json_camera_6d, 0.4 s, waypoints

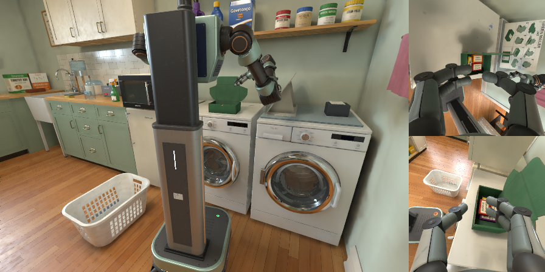R 224 -363 1297, -75 40 53, 26 -56 79, 33, tips 0 -26 146, 12 24 146, -12 24 146. L -43 -539 1495, 66 70 27, 71 -46 -53, 16, tips 0 17 130, 12 -16 130, -12 -16 131. Base. Camera 1195, -3 -94 -35
{"right": {"position": [0.224, -0.363, 1.297], "rotation": [-0.614, -0.727, -0.308, 0.261, -0.555, 0.790], "gripper": 0.033, "thumb": [0.000, -0.026, 0.146], "index": [0.012, 0.024, 0.146], "middle": [-0.012, 0.024, 0.146]}, "left": {"position": [-0.043, -0.539, 1.495], "rotation": [0.246, -0.546, 0.801, 0.709, -0.462, -0.533], "gripper": 0.016, "thumb": [0.000, 0.017, 0.130], "index": [0.012, -0.016, 0.130], "middle": [-0.012, -0.016, 0.131]}, "base": [0.000, 0.000, 0.000]}

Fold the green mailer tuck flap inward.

{"right": {"position": [0.224, -0.363, 1.296], "rotation": [-0.613, -0.727, -0.310, 0.261, -0.556, 0.789], "gripper": 0.033, "thumb": [0.000, -0.025, 0.146], "index": [0.012, 0.025, 0.147], "middle": [-0.012, 0.024, 0.147]}, "left": {"position": [-0.043, -0.539, 1.494], "rotation": [0.245, -0.547, 0.800, 0.709, -0.462, -0.533], "gripper": 0.016, "thumb": [0.000, 0.017, 0.130], "index": [0.012, -0.016, 0.130], "middle": [-0.012, -0.016, 0.131]}, "base": [0.034, 0.010, -0.139]}
